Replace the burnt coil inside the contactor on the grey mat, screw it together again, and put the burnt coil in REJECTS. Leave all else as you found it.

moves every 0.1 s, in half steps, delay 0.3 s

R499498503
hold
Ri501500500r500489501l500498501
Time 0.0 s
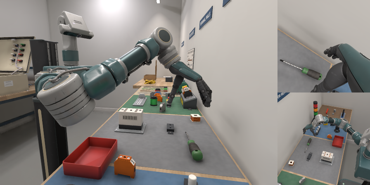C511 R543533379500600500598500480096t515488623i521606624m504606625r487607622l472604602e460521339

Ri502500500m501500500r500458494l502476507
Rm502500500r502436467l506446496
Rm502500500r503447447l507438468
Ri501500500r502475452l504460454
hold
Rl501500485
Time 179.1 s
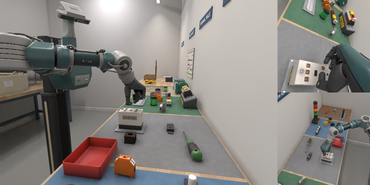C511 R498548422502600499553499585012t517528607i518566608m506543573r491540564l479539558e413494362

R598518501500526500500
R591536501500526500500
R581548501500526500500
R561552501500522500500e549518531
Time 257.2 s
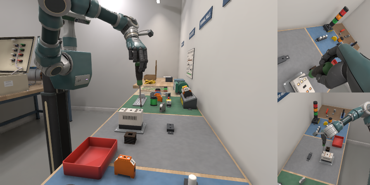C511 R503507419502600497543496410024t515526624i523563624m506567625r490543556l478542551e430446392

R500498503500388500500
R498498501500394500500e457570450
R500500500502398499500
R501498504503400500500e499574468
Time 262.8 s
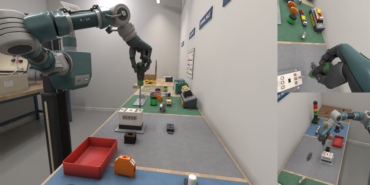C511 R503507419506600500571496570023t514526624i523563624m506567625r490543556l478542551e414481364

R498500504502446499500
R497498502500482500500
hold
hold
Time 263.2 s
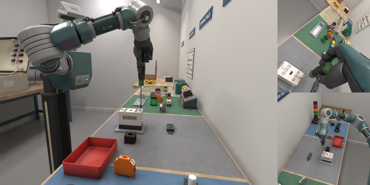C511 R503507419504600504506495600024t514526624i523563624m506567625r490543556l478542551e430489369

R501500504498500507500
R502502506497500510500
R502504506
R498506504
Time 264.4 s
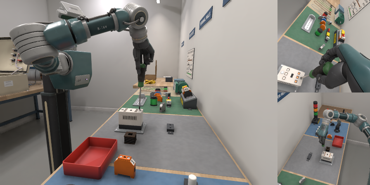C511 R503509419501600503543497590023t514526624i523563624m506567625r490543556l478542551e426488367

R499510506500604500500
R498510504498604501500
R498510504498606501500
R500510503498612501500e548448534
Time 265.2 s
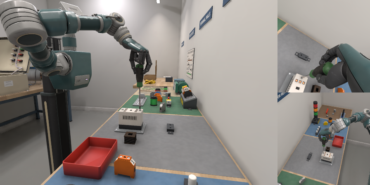C511 R503509419503600500592497462023t514526624i523563624m506566625r490543556l478542551e419474368

R497510502497618502500e552400611
R498508501497620502500e544408620
R499504498498604501500e540446595
R500494500498560501500
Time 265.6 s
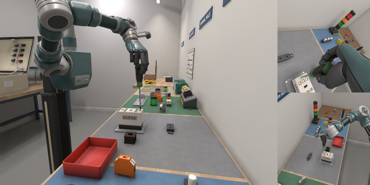C511 R503509420502600498534497406023t514526624i523563624m506566624r490543556l478542551e434460383

R497486500500504500500
R496486501500444500500
R494490502500402500500e441500442
R495496504500384500500
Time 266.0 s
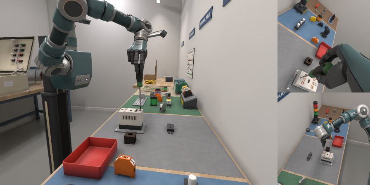C511 R503509419499600497478497403024t514526624i523563624m506567625r490543556l478542551e441448401

R498498504502382499500
R500500503502384499500
R500500503500384500500
R498500504500382500500
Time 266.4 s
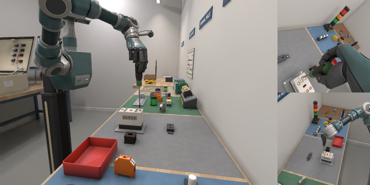C511 R503507419501600497534497406024t514526624i523563624m506567625r490543556l478542551e431448391

R500498503502384499500e438576434
R498500501502392499500
R500498500502400499500
R501498502503400500500e500574470
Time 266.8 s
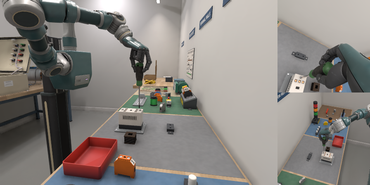C511 R503507419502600499593497462024t514526624i523563624m506567625r490543556l478542551e416461374

R501498502503398500500e529584478
R501500502501394502500e556590490
R498500501501388502500
R500500503503382500500
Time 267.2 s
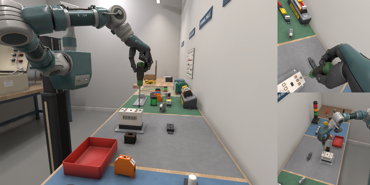C511 R503507419503600501590497543024t515526624i523563624m506567625r490543556l478542551e411474366

R498498504502382499500
R498500504502410499500
R498498504500454500500
R497498502
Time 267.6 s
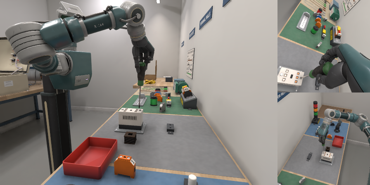C511 R503507419501600504533496594024t514526624i523563624m506567625r490543556l478542551e424488367

hold
hold
R501502504
R501506504
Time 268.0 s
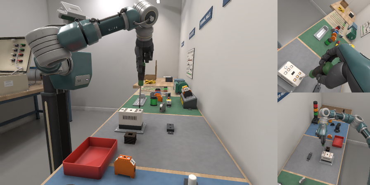C511 R503507419500600504503496600024t514526624i523563624m506567625r490543556l478542551e434489371

R500510503499502498500
R498514501
R497512502499530498500e469500483
R497508502498574501500e436494468
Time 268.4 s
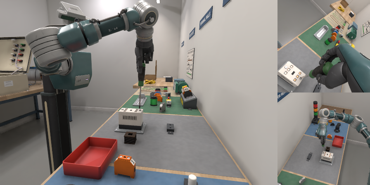C511 R503508419500600504503496600024t514526624i523563624m506567625r490543556l478542551e434489371

R496506501498606501500e417490463
R497506502500614500500
R498506504500612500500
R499504506500608500500e456474491
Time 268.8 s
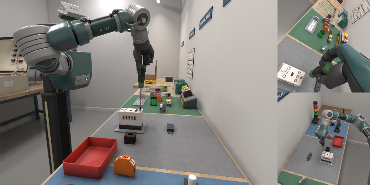C511 R503510419501600502535497593023t514526624i523563624m506567625r490543556l478542551e428489368

R501504504499604498500
R500504503497604500500
R498506504498604501500e522456519
R500504503500610500500
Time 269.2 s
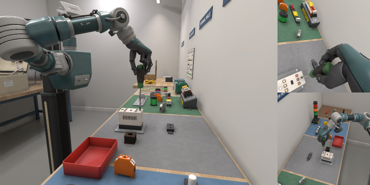C511 R503510419503600501591497542023t514526624i523563624m506567625r490543556l478542551e415485364

R500504503498616501500
R500504503497620500500e576442558
R500504503497620500500e580442569
R498504504498620501500e570424585
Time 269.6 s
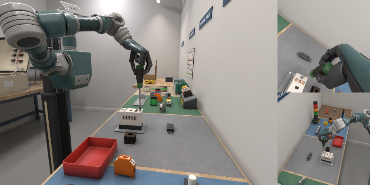C511 R503510419503600500595497469023t514526624i523563624m506567625r490543556l478542551e419476367

R498504504498618501500e556406603
R498504501497620502500e542400619
R497502500497616502500e539422614
R498492501498578501500e523452580
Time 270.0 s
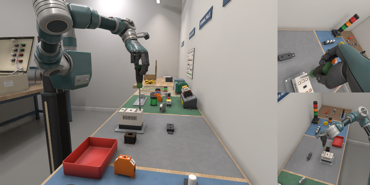C511 R503510420501600498541498409023t514526624i523563624m506566625r490543556l478542551e434463381

R498484501500528500500e502472539
R497482500500466500500e471482492
R496486501500416500500e448492454
R495494504500388500500e436514423
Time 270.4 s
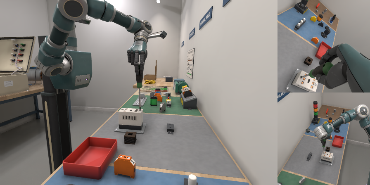C511 R503510420499600497479497402023t515526624i523563624m506567625r490543556l478542551e441447402

R497498502502382499500
R500500503502382499500
R500500503502384499500e424558410
R498498504500384500500
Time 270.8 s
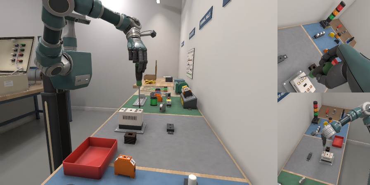C511 R503508419500600497536497407024t515526624i523563624m506567625r490543556l478542551e432446395

R498498504500382500500
R500498503502388499500e450574440
R500500500502396499500
R500498503503400500500e489568466
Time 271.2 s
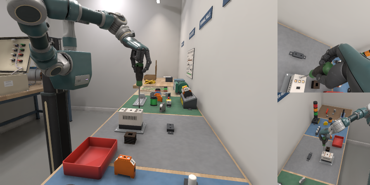C511 R503507419502600498593497463024t515526624i523563624m506567625r490543556l478542551e417457376

R500498503503400500500e517584472
R501498502503396500500e544594482
R500500500503390500500e563582497
R500500503503384500500
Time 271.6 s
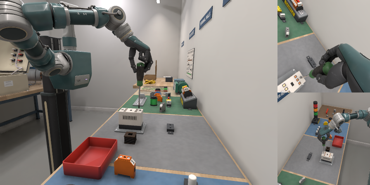C511 R503507419503600500593498536023t515526624i523563624m506567625r490543556l478542551e411471367

R498500504500382500500
R499498506500394500500
R498498504500436500500
R498498504t500524492i499491497m500486495
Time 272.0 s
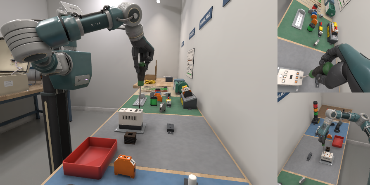C511 R503508419501600503541497591023t515526624i523563624m506567625r490543556l478542551e422486366

R496498501500498500500
hold
hold
R501504504
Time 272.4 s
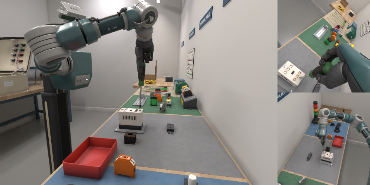C511 R503508419501600503503497600024t514526624i523563624m506567625r490543556l478542551e433488371

R498508504e496498498
R497512502500498500500
R497512502500512500500
R500510503500556500500
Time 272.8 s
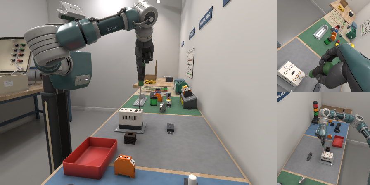C511 R503508419501600503504496600024t514526624i523563624m506567625r490543556l478542551e433488371

R498510501497596500500
R496510501498612501500t503524492e413490465
R497510502500614500500e425478477
R500510503500610500500e446474488
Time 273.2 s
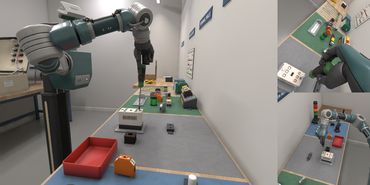C511 R503509419501600503527497596023t513526624i523563624m506567625r490543556l478542551e429488369

R500510503500606500500e468472497
R500510503500604500500e489466506
R498510504498604501500
R498510504498608501500
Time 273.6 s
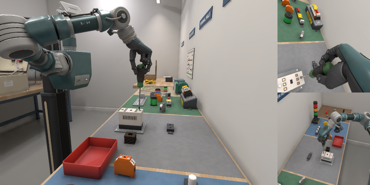C511 R503509419503600501587497549023t514526624i523563624m506567625r490543556l478542551e415484364

R500508503498614501500e556446540
R500508503498618501500e571442554
R500508503498620501500e582446565
R500508503498620501500e578436579
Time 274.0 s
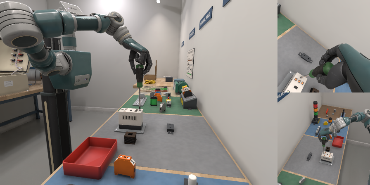C511 R503509419503600500597497477023t514526624i523563624m506567625r490543556l478542551e417476367

R500508503497618502500e563412600
R497508502497620502500e550402615
R498508501497620502500e545420619
R498502501498596501500t504525493e537454588
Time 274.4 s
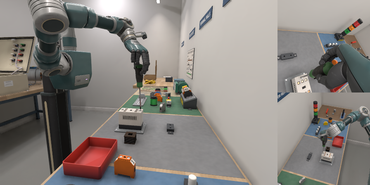C511 R503510419502600498548498413023t514526624i523563624m506567625r490543556l478542551e432463380

R500490500498550501500
R497486500500490500500
R496486501500434500500
R494492502499398498500e437500440
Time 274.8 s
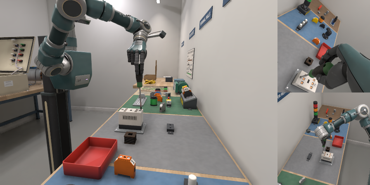C511 R503509420499600497479497402023t515526624i523563624m506567625r490543556l478542551e440447401

R495496504502384499500t501525492i498490497e430522418
R498498504502382499500
R500500503500382500500
R500500503500382500500e425566414
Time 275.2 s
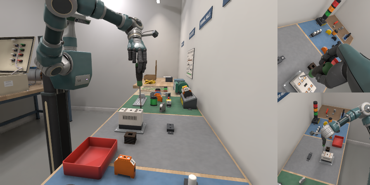C511 R503508419500600497527497404023t516526625i524563624m506566625r490543556l478542551e434446396

R500500503502382499500
R500498503502386499500
R498498501502394499500t500525492i499490497e458568451
R500498503503400500500
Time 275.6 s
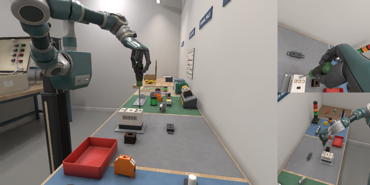C511 R503508419502600498590497456023t516526625i523563624m506566625r490543556l478542551e419457377

R500498503503400500500e505576471
R501500502503398500500e533592477
R502502499503392500500e556592490
R500500500500386500500
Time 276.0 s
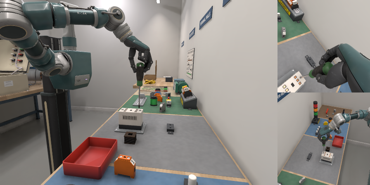C511 R502507419503600500596497529023t515526625i523563624m506567625r490543556l478542551e410470367

R500498503500382500500
R499496506502384499500
R499498506503418500500
hold
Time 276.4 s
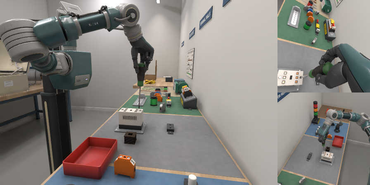C511 R503508419502600502548497588023t515526625i523563624m506567625r490543556l478542551e421486365

R496498501498492501500
hold
hold
hold
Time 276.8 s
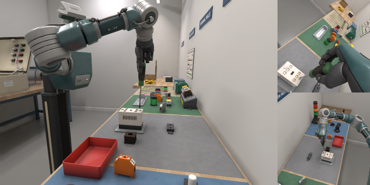C511 R503507419501600504503496600023t515526625i523563624m506567625r490543556l478542551e433489371

hold
R500504503498502497500
R501508504t500525492m500486494
R498514504
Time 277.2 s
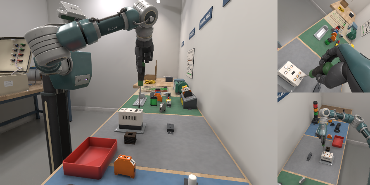C511 R503508419500600504503496600023t515526625i523563624m506567625r490543556l478542551e434489371

R500514503500506497500
R500512503499538498500e463500481
R497506502497574500500e437494470
R497506502498596501500
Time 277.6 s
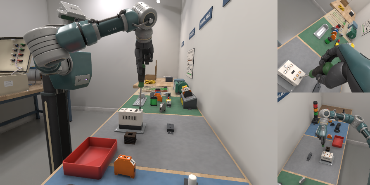C511 R503510419502600503504497600023t515526625i523563624m507567625r490543556l478542551e433489370

R498506501500600500500e431486475
R500506503500600500500
R499506506499592498500
R499504506500560497500
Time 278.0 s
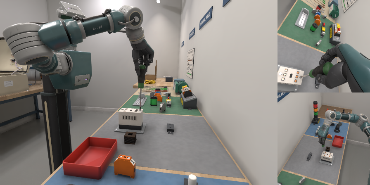C511 R503510419503600501553498585023t514526625i523563624m507567625r490543556l478542551e423488366

hold
R500504500500506500500
hold
hold
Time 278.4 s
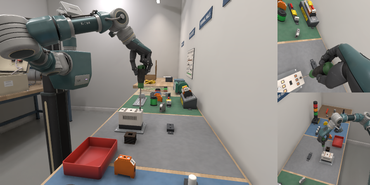C511 R503510420504600499588497548023t514526625i523563624m507567625r490543556l478542551e415484364

R497504502498516501500
R497504502498532501500
R498504504500540500500t503525492e495482504
R498504504500540500500
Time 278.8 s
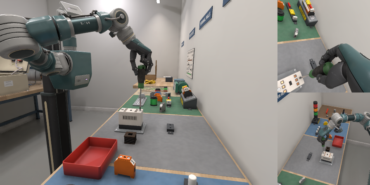C511 R503510419504600499589497546023t514526625i523563624m507567625r490543556l478542551e415484364

R500504503500540500500
R498506501498542501500
R498504501498542501500
R500504503498542501500
